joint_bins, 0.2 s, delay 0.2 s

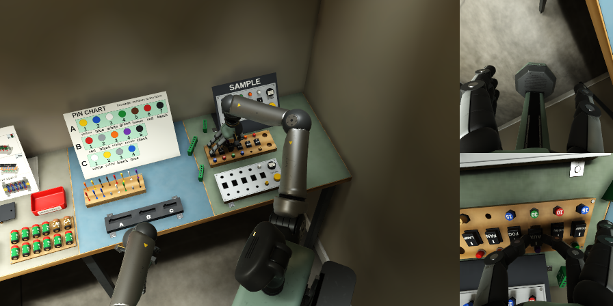R joints -15 123 -6 87 -66 34 57, 434 -625 909, 3 3 -100, 76 65 4, 14, tips 0 -18 145, 23 97 134, 0 14 145, -23 93 137. L joints 127 13 -112 102 -70 33 -92, 485 21 946, 0 0 -100, 0 -100 0, 126, tips 0 76 145, 23 -74 147, 0 -74 147, -23 -74 147. Torso joints 595. Base. Camera 4 425 2385, 23 -55 -80, -92 -38 0

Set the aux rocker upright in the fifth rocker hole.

174 132 94 164 129 122 139 0 128 128 128 128 127 129 128 128 128 128 128 128 128 128 128 127 128 128 128 255 128 128 128 128 128 128 128 128 128 128 128 128 128 128 128 128
